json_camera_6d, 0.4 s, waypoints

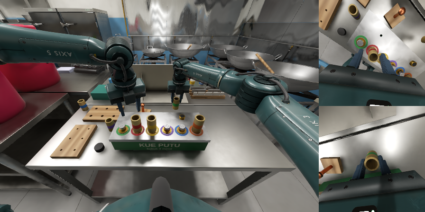R 101 -34 632, 0 71 70, 100 1 -1, 36. L -111 16 410, -7 68 73, 90 -26 34, 50. Base. Head 1 38. Camera 467, 0 -79 -62
{"right": {"position": [0.101, -0.034, 0.632], "rotation": [0.013, -0.703, 0.711, 1.000, 0.007, -0.012], "gripper": 0.036}, "left": {"position": [-0.111, 0.016, 0.410], "rotation": [-0.422, -0.679, 0.601, 0.904, -0.265, 0.335], "gripper": 0.050}, "base": [0.000, 0.000, 0.000], "head": [0.013, 0.664]}

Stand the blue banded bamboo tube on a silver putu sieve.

{"right": {"position": [0.013, -0.056, 0.524], "rotation": [0.012, -0.702, 0.712, 1.000, 0.005, -0.012], "gripper": 0.001}, "left": {"position": [-0.249, -0.031, 0.485], "rotation": [-0.409, -0.761, 0.504, 0.904, -0.264, 0.336], "gripper": 0.058}, "base": [0.000, 0.000, 0.000], "head": [0.013, 0.665]}
